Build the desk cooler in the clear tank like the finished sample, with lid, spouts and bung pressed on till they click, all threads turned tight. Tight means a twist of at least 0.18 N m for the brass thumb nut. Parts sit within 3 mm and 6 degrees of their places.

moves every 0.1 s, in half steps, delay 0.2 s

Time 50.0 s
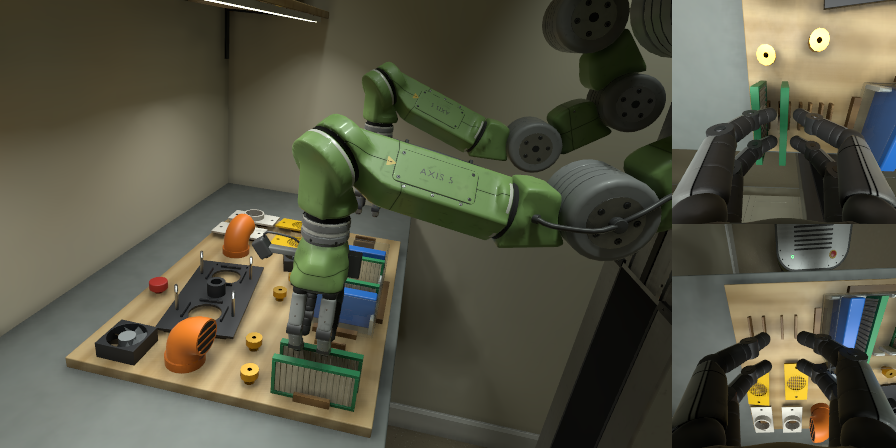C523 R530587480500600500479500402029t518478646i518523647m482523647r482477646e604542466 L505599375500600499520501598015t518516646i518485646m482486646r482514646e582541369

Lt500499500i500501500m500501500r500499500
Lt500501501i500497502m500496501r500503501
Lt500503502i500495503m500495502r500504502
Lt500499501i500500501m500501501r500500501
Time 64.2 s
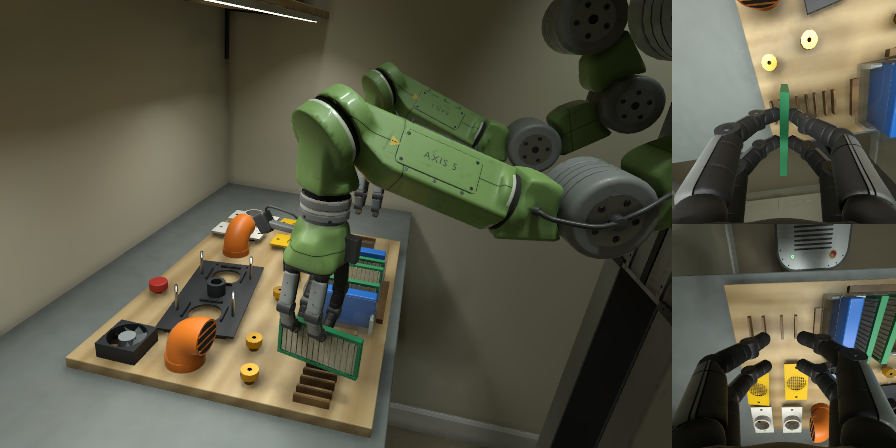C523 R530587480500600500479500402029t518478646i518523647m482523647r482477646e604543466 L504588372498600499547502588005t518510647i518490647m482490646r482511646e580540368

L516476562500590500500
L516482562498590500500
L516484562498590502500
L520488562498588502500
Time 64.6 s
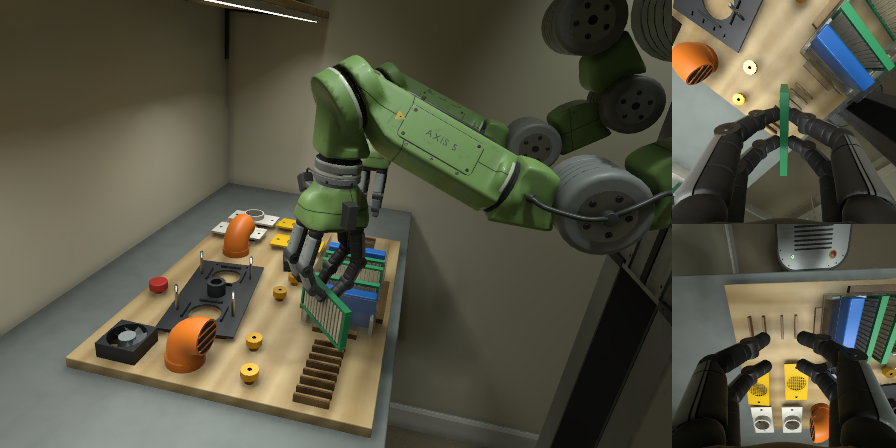C523 R530587480500600500479500402029t518478646i518523647m482523647r482477646e604542466 L506582386497600500591503541005t518510647i518490647m482490646r482511646e581540370

L522490561496588503500
L524492561496590503500
L524494559496590503500
L524496559496588503500e505500507
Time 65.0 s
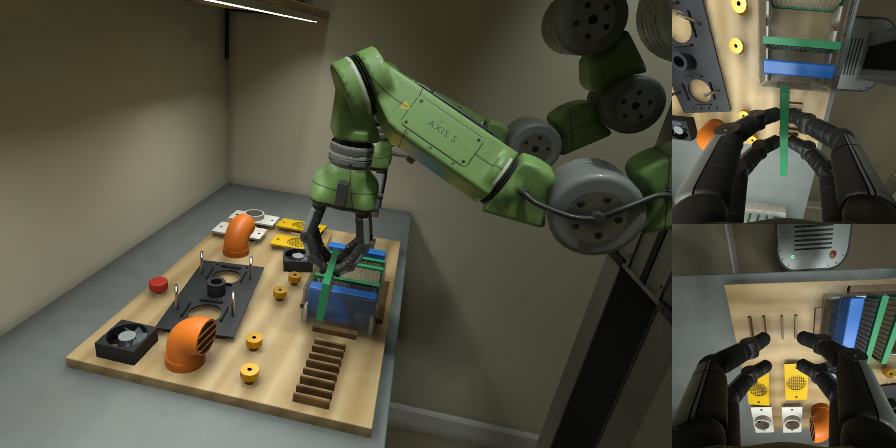C523 R530587480500600500479500402029t518478646i518523647m482523647r482477646e604542466 L510580399495600500597505477005t518510647i518490647m482490646r482511646e582541372

L526498561496588503500
L530498560494590503500
L532500558494590503500
L532502558494590503500
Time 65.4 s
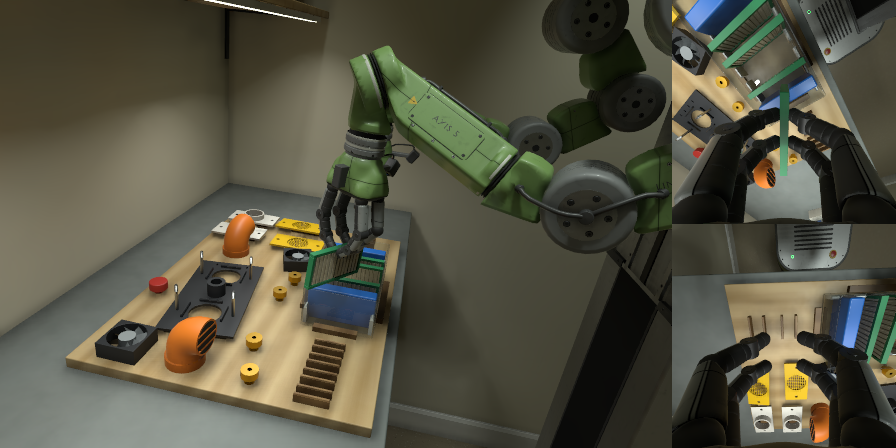C523 R530587480500600500479500402029t518478646i518523647m482523647r482477646e604542466 L515579412493600501563505422005t518510647i518490647m482490646r482511646e582542374

L532506558494588503500e502506510
L531510552494578503500e506502509
L527512542494566503500e505506507
L518508523496540503500e503508506
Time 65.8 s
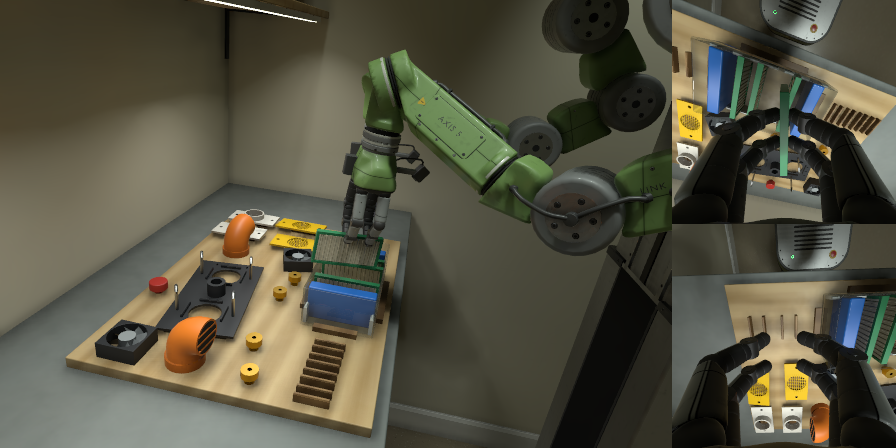C523 R530587480500600500479500402029t518478646i518523647m482523647r482477646e604542466 L522580425490600501497501400005t518510647i518490647m482490646r482511646e583544377

Le502504502
hold
hold
hold
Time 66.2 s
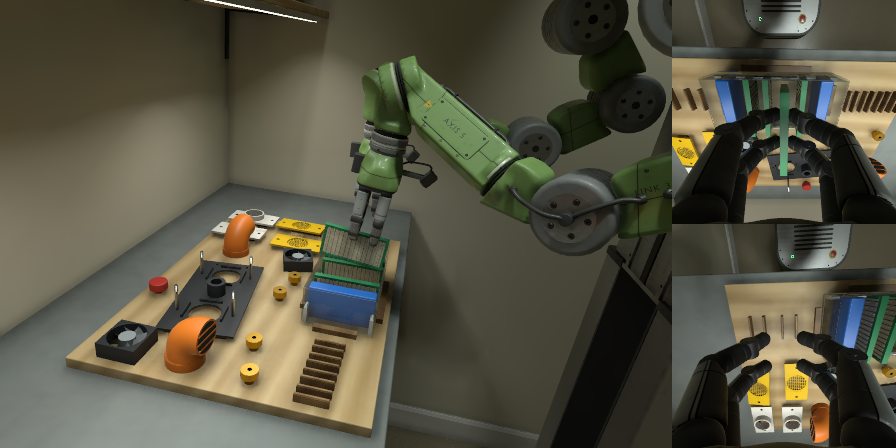C523 R530587480500600500479500402029t518478646i518523647m482523647r482477646e604542466 L524581428489599501479499402005t518510647i518490647m482490646r482511646e583545377

L502500498501500496500
L502502498501502494500
L502508498499502496500
L502512498
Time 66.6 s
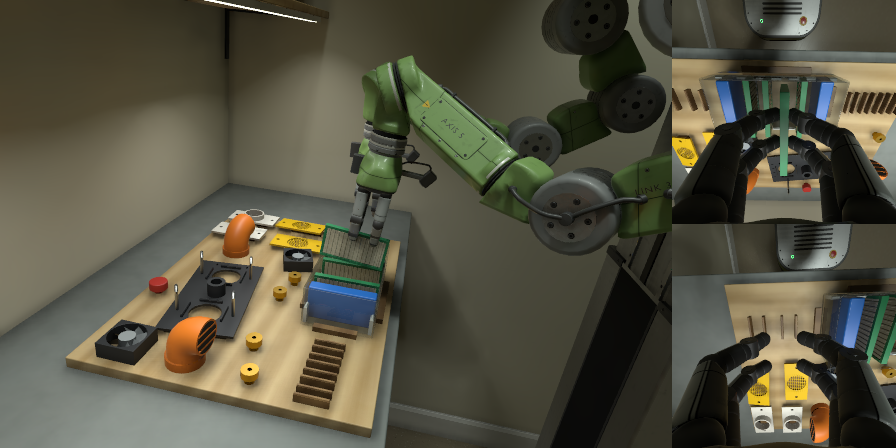C523 R530587480500600500479500402029t518478646i518523647m482523647r482477646e604542466 L524582428492600502479500402005t518510647i518490647m482490646r482511646e583545377

L506512497
L508510499
L506510499500500498500
L502514498499500494500
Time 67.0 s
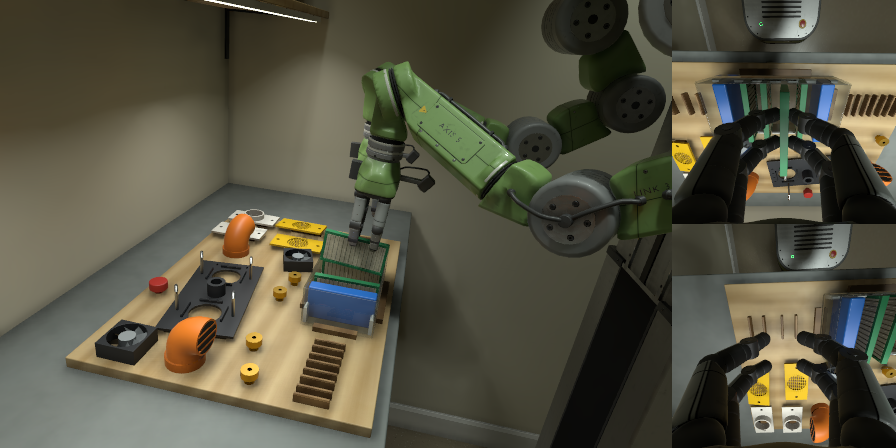C523 R530587480500600500479500402029t518478646i518523647m482523647r482477646e604542466 L525584428493600501478500402005t518510647i518490647m482490646r482511646e583545377

L498522500498500490500
L496526501496500486500
L496526501496500486500
L498524498498500490500
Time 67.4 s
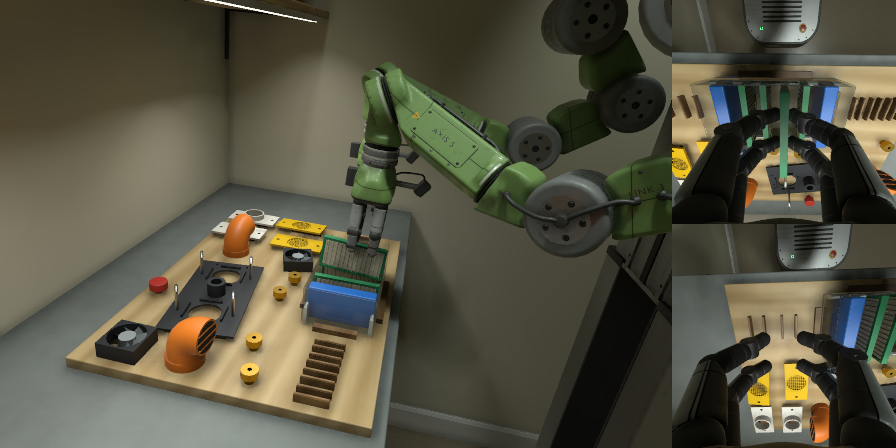C523 R530587480500600500479500402029t518478646i518523647m482523647r482477646e604542466 L524588428497600500478500402005t518510647i518490647m482490646r482511646e582546378

L502522498
L504518497
L504512499
hold
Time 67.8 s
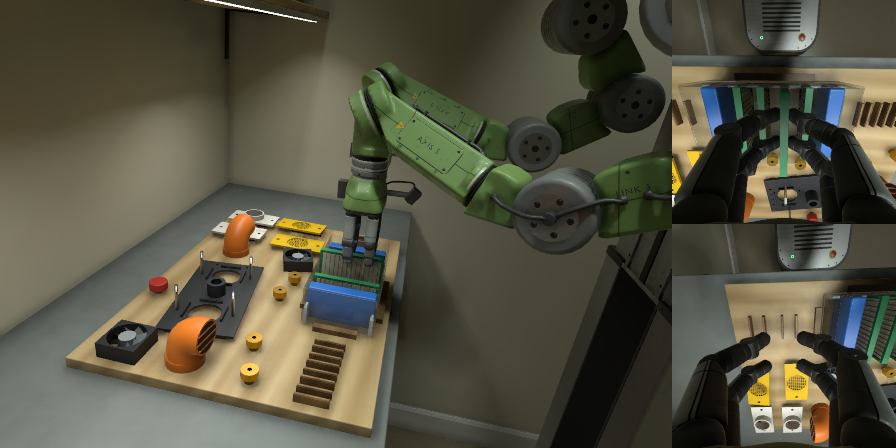C523 R530587480500600500479500402029t518478646i518523647m482523647r482477646e604542466 L523593428503600499478500402005t518510647i518490647m482490646r482511646e579546380

hold
hold
L504512497
L504526497
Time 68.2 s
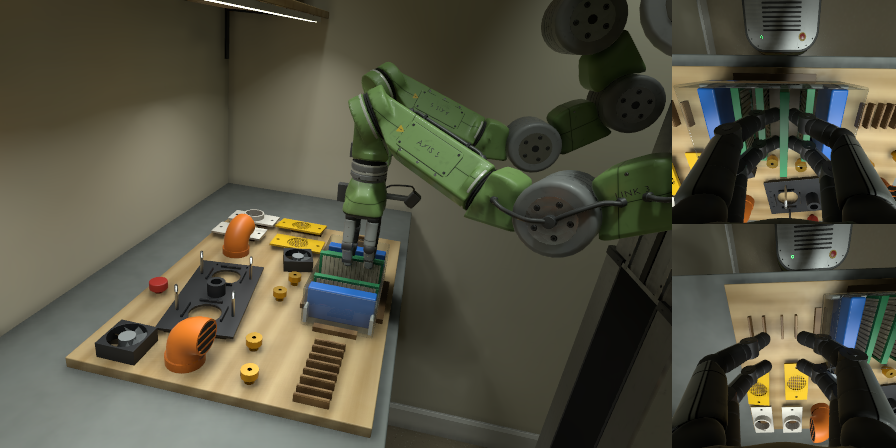C523 R530587480500600500479500402029t518478646i518523647m482523647r482477646e604542466 L523594428503600499478500402005t518510647i518490647m482490646r482511646e579547380

L504532499
L504528499
L504518499
hold
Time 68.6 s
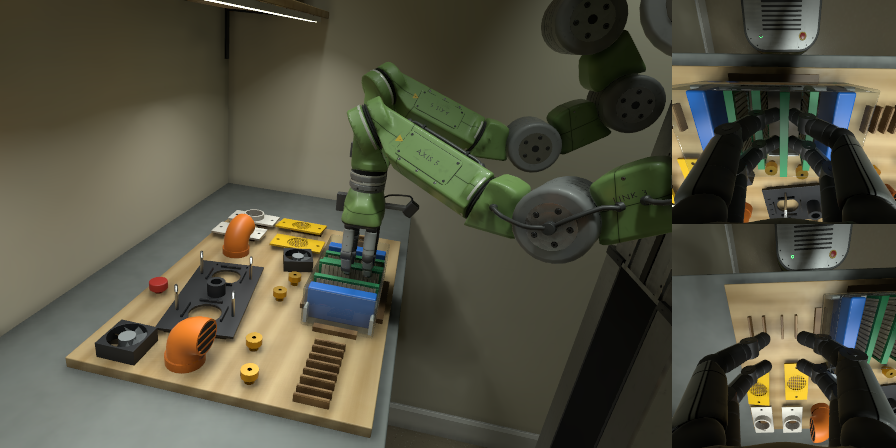C523 R530587480500600500479500402029t518478646i518523647m482523647r482477646e604542466 L523599428503600499479500402005t518510647i518490647m482490646r482511646e579549380

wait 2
Lt500494498i500509497m500508497r500491497
Lt501500500i500501500m500501500r500499500
Lt500501500i500499500m500499500r500501500
Lt500501500i500499500m500499500r500501500
Lt500502499i500498499m500498499r500502499
Lt500503499i500498499m500497499r500502499
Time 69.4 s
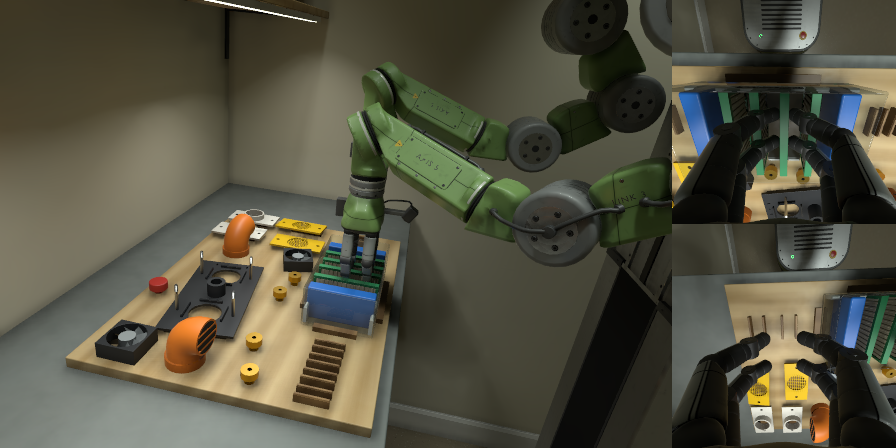C523 R530587480500600500479500402029t518478646i518523647m482523647r482477646e604542466 L523600428503600499478500402009t518512647i518488647m482488647r482512647e580550379

Lt500506500i500494500m500493500r500506500
Lt500504500i500495500r500504500
hold
Lm500495501r500502500
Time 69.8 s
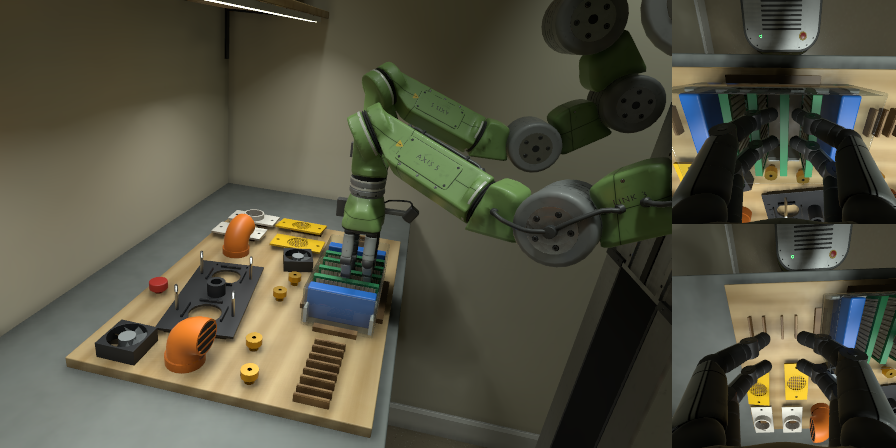C523 R530587480500600500479500402029t518478646i518523647m482523647r482477646e604542466 L523600428503600499478500402017t518517647i518485647m482486646r482516646e580550379

Li500498500m500494501r500503501
Li500497500
L498490498i500497501m500494502
L489472498m500494502r500504501
L469462497500498500500i500500501r500501500
L438464494500494500500i500501500m500502500
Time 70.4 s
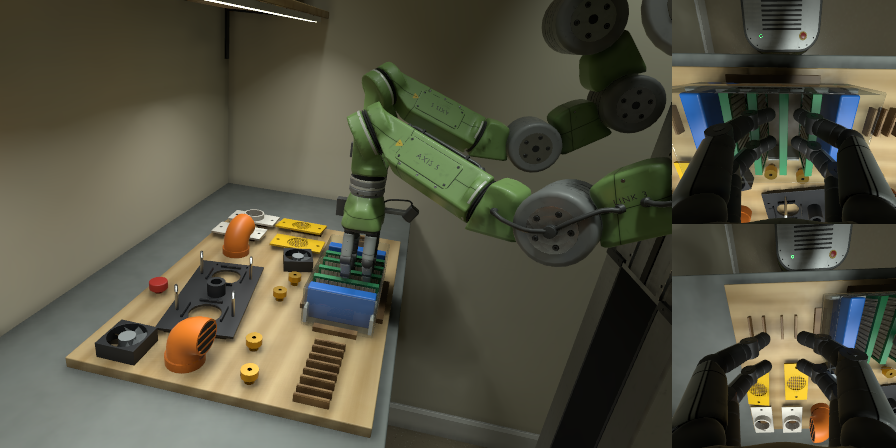C523 R530587480500600500479500402029t518478646i518523647m482523647r482477646e604542466 L523600428503600499478500402020t518518646i518482646m482482646r482518646e579550379

L413478490500494500500r500499500
L399488488500494502500
L395500487501492504500
L393506487501492504500m500501500
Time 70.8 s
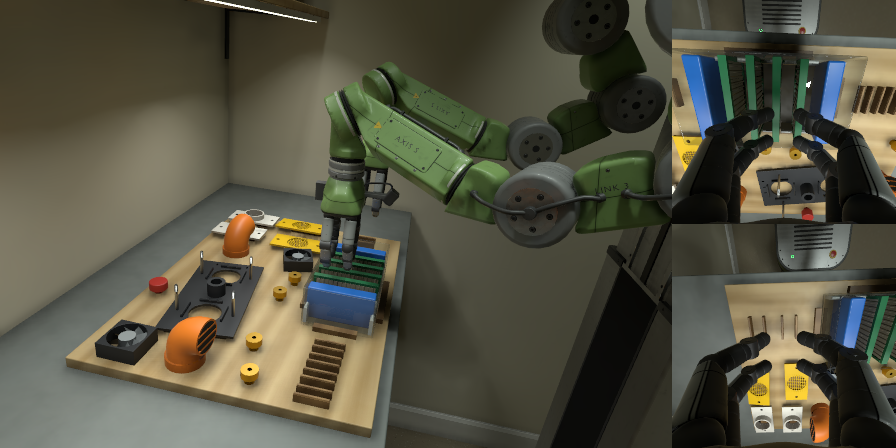C523 R530587480500600500479500402029t518478646i518523647m482523647r482477646e604542466 L511593427503600499481500402021t518518646i518481647m482480647r482519647e571545384

L393512487501492504500
L393514489501492504500
L395520489501492504500
L395524489501492504500
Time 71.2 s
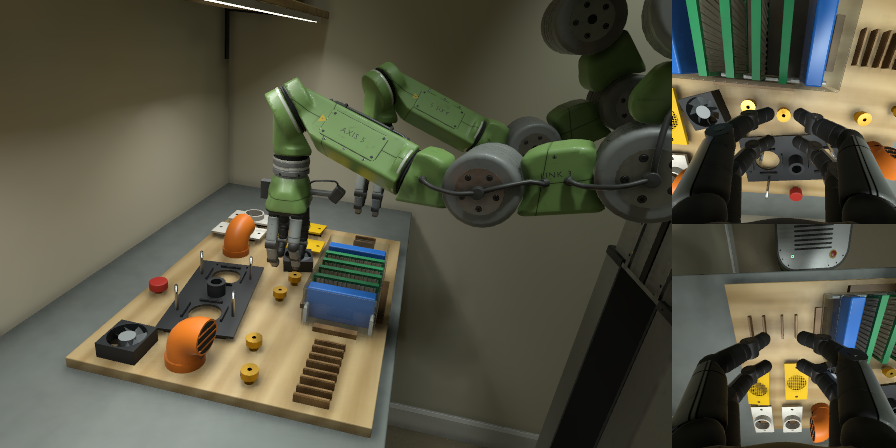C523 R530587480500600500479500402029t518478646i518523647m482523647r482477646e604542466 L489594425503600500487500401021t518518646i518481647m482482647r482518647e554542389

L407526489501494504500
L430526491501494504500
L459520495
L484508499
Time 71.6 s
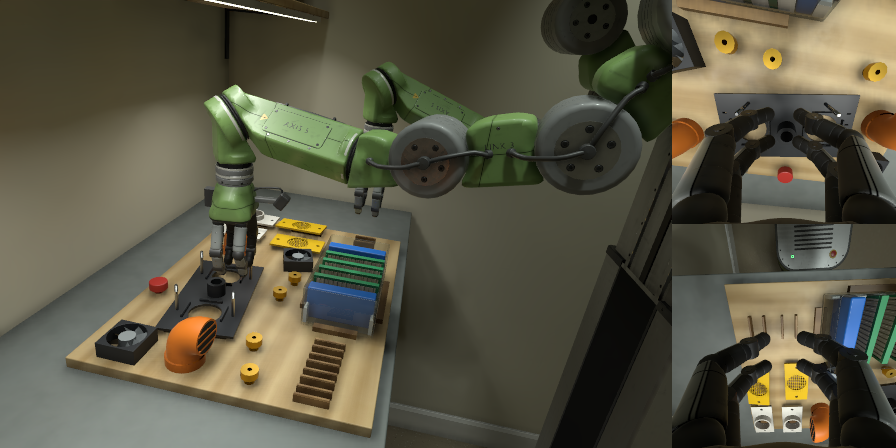C523 R530587480500600500479500402029t518478646i518523647m482523647r482477646e604542466 L467599423502600500492500400021t518518646i518481647m482482647r482518647e536534392

Le502510498
hold
L504500497500500502500
hold
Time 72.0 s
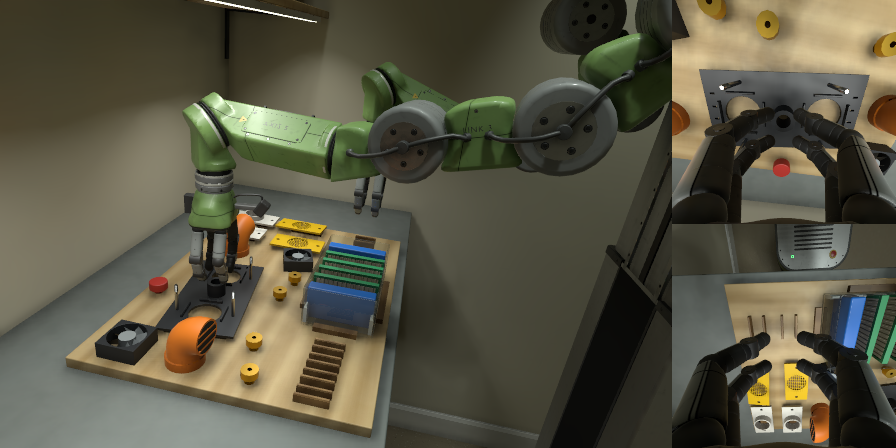C523 R530587480500600500479500402029t518478646i518523647m482523647r482477646e604542466 L461602422501600500494500400021t518518646i518481647m482482647r482518647e532532393

hold
L502516500t500503500i500498500m500497500r500503500
L502532502
L502538502500500502500r500502500
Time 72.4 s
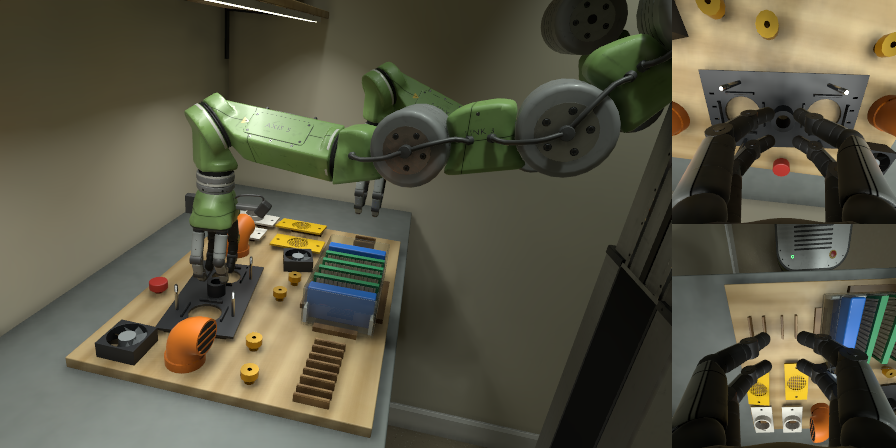C523 R530587480500600500479500402029t518478646i518523647m482523647r482477646e604542466 L461602422501600500494500400021t518518646i518481647m482482647r482518647e532533393

L502532500t500501500
L504522499
hold
hold
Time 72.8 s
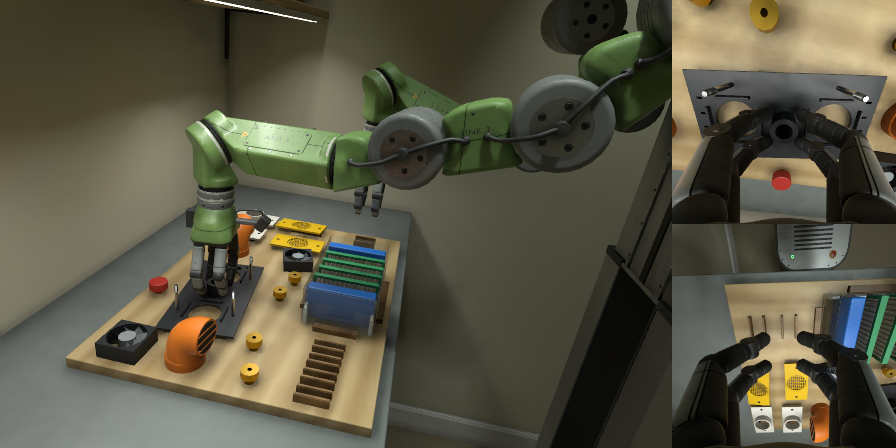C523 R530587480500600500479500402029t518478646i518523647m482523647r482477646e604542466 L461609422500600500494500400025t518521646i518480647m482479647r482521647e532534393

hold
Lt500495500i500506500m500506500r500495500
L502498498
Lt500495500i500506500m500506500r500494500
Lt500495500i500506500m500506500r500494500
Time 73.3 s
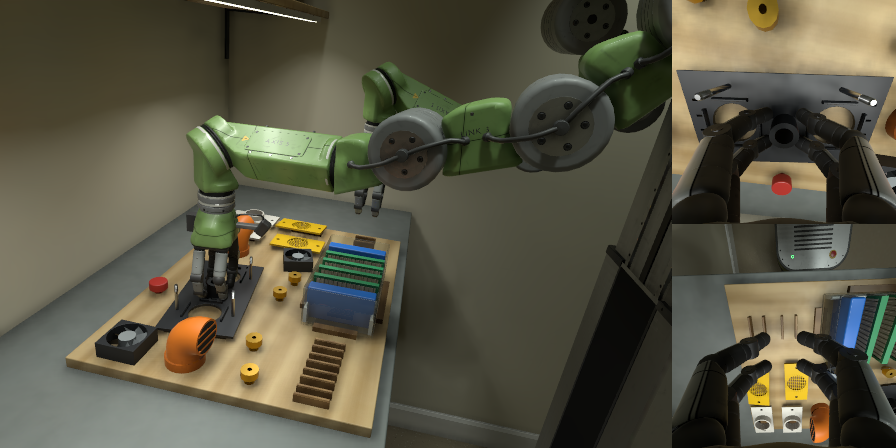C523 R530587480500600500479500402029t518478646i518523647m482523647r482477646e604542466 L461611422500600500494500400023t518520646i518481647m482480647r482520647e532534393

Lt500495500i500506500m500506500r500494500
Lt500495500i500506500m500506500r500494500
Lt500495500i500507499m500507499r500494499
Lt500494500i500507499m500507499r500493499
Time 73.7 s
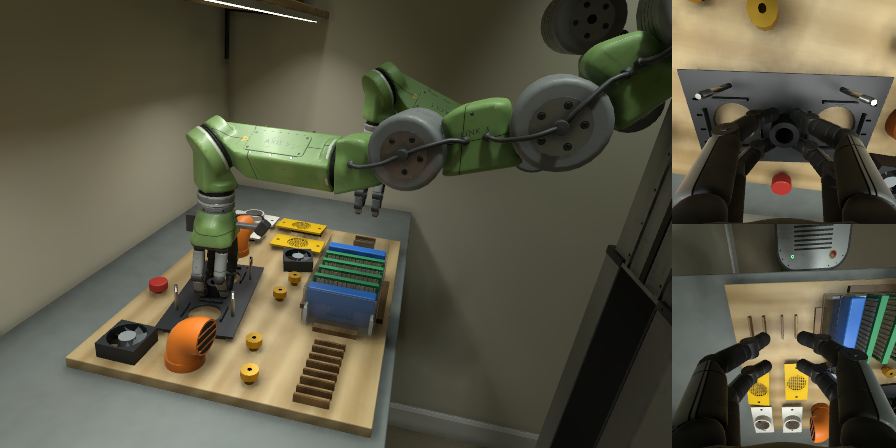C523 R530587480500600500479500402029t518478646i518523647m482523647r482477646e604542466 L461610422500600500494500400010t518513647i518487647m482487647r482513647e532534393

Lt500494499i500507499m500507499r500492499
Lt500497498i500505498m500505498r500495498
Lt500486494i500520491m500520491r500481491
Lt499484492i500524488m500523488r500477488
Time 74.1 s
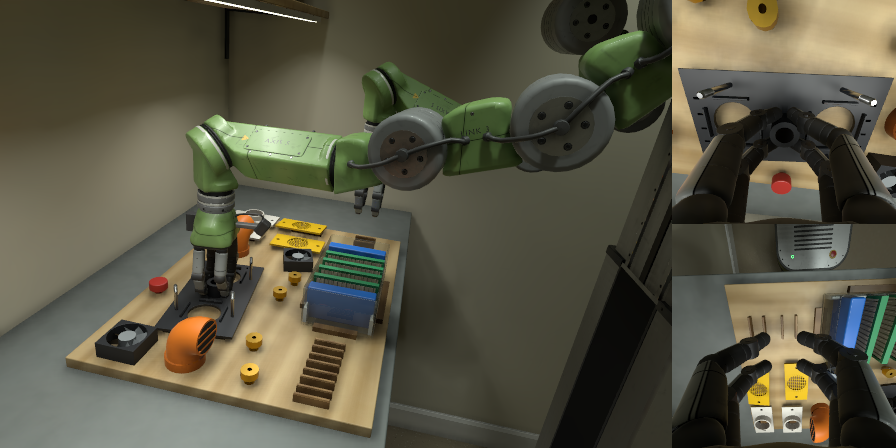C523 R530587480500600500479500402029t518478646i518523647m482523647r482477646e604542466 L461610422500600500494500400004t519510648i518490648m482490648r482511648e531534393

Lt499485493m500522489r500478489
Lt499485493i500522488m500522488r500478489
Li500523488m500523488r500477488
Lt499484492i500524487m500523487r500476487
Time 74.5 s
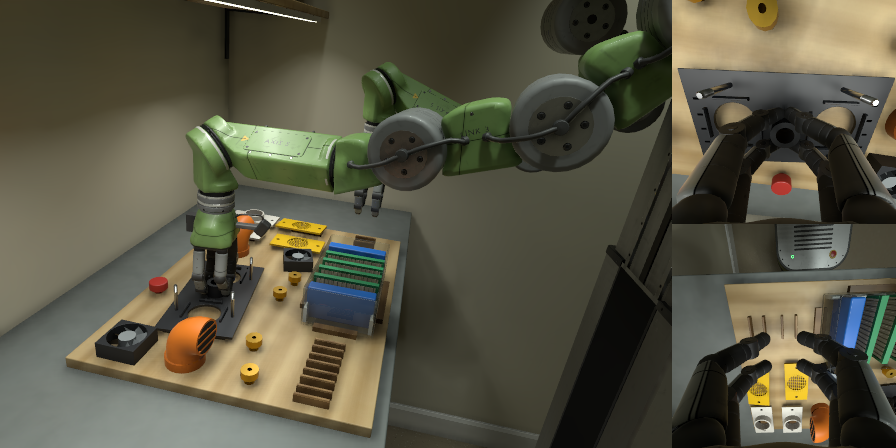C523 R530587480500600500479500402029t518478646i518523647m482523647r482477646e604542466 L461611422500600500494500400000t519507646i518493647m482494647r482509647e531534393

Lt499483491i500525486m500524486r500475486
Li500526485m500525485r500474485
L504482499t498482490i500528484m500526484r500473484
L508456501i500529483m500527484r500472484
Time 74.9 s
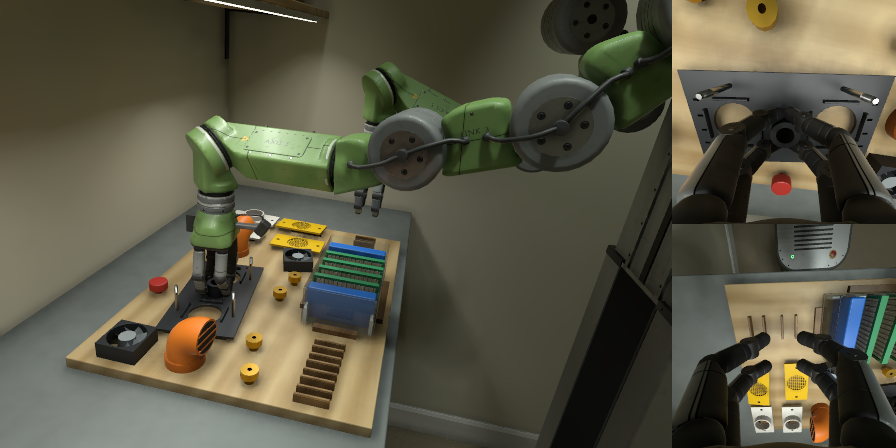C523 R530587480500600500479500402029t518478646i518523647m482523647r482477646e604542466 L461611422500600500494500400000t520506646i518493647m482495647r482508647e531534393

L523434502500502500500t498481489i500530482m500527483r500471483
L550422506500504500500t498480489i500531481m500528482r500470482
L575426512500506500500t498479488i500532480m500529481r500469481e558522495
L594438515500506500500i500533479m500530480r500468480e564528494
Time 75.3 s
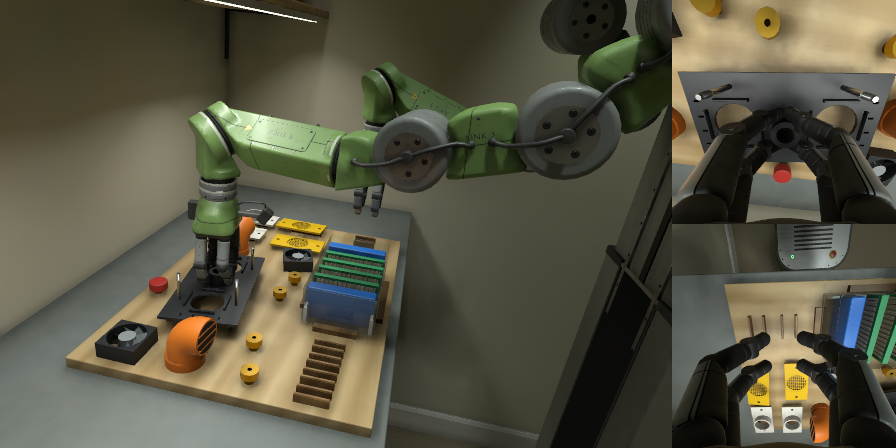C523 R530587480500600500479500402029t518478646i518523647m482523647r482477646e604542466 L463603423500600500493500400000t520506646i518493647m482496646r482508647e534535392

L604456516500508498500t498478487i500534478m500531479r500467479
L608468517500508498500i500535477m500532478r500466478
L610480519500508498500t498477486i500536476m500533477r500465477
L612488518500508498500t498477485i500537474m500533475r500464475
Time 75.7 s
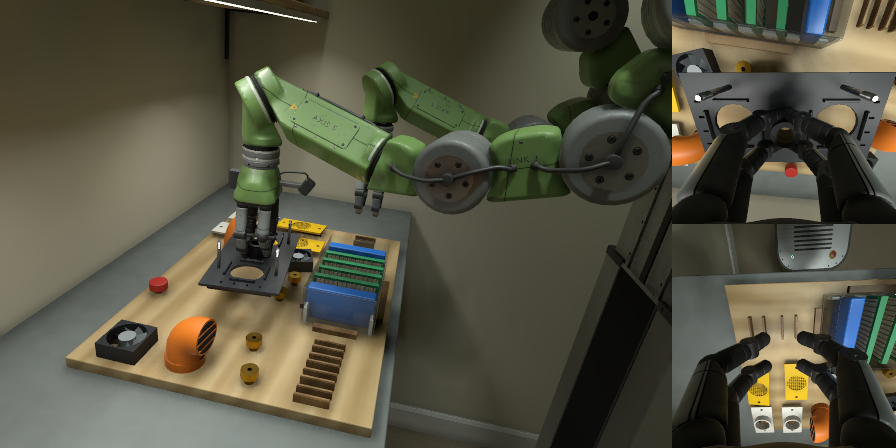C523 R530587480500600500479500402029t518478646i518523647m482523647r482477646e604542466 L480590426499600501489501401000t520505646i518493647m482496646r482508646e549540390

L614494518499508496500
L614500518499508496500
L602508516500506498500
L579514512500504498500
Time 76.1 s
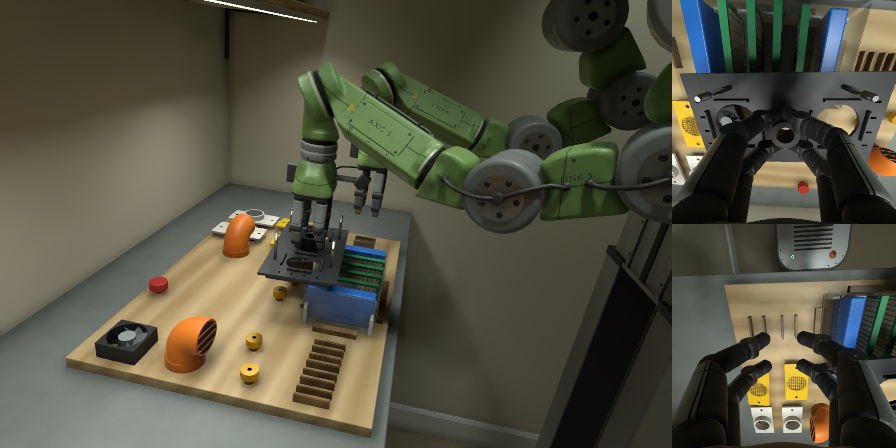C523 R530587480501600500479500402029t518478646i518523647m482523647r482477646e604542466 L503587430499600501483500401000t521503645i518494647m482497646r482508646e566544387

L550512508
L523506504500502498500
L506502501
hold
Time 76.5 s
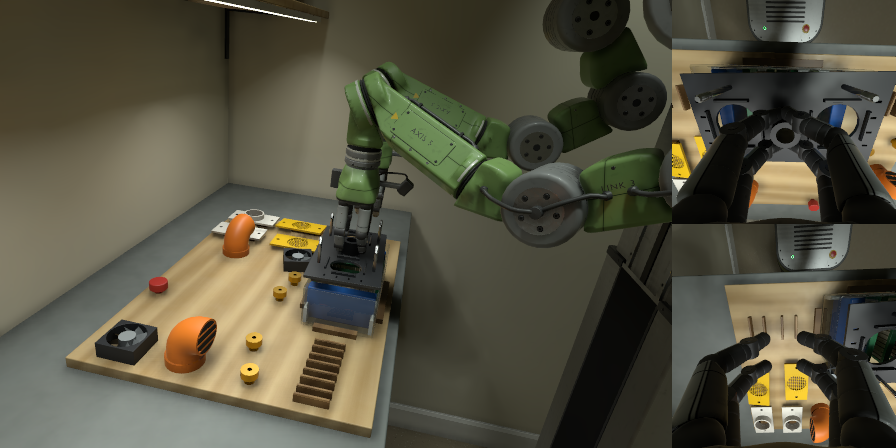C523 R530587480500600500479500402029t518478646i518523647m482523647r482477646e604542466 L520589432499600500480500402000t521503644i518494647m482497646r482508646e576546383

hold
hold
L504500497
L502504500504504499500m500534475r500463475
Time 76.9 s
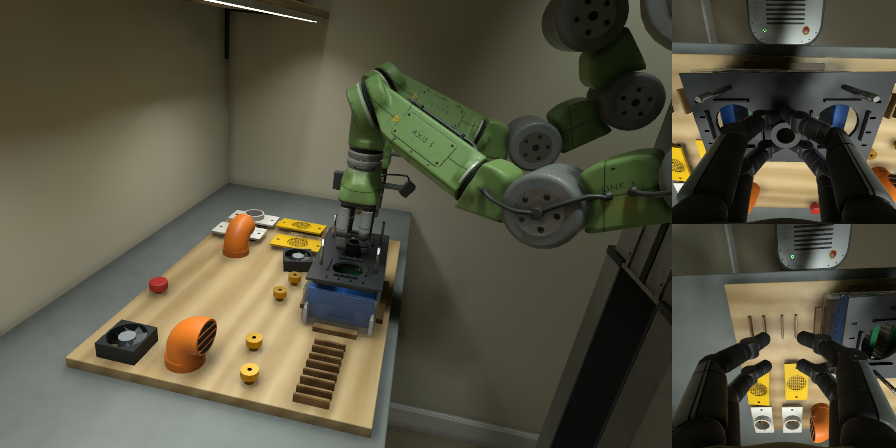C523 R530587480500600500479500402029t518478646i518523647m482523647r482477646e604542466 L520590433500600500479500402000t521502644i518494647m482497646r482508646e576546383

L500510502506508499500
L500514502
L502516500
L504512499
